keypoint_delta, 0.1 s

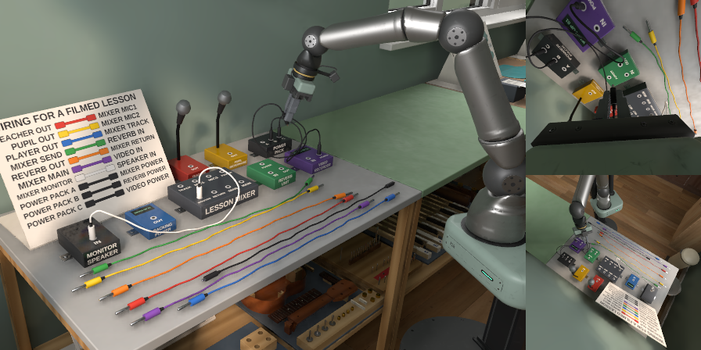R 86 489 1410, -29 96 5, 25 12 -96, 11. Base. Camera 687, 1 43 90, 100 -3 0

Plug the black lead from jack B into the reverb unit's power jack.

R480522519473490480465486500 B500500500
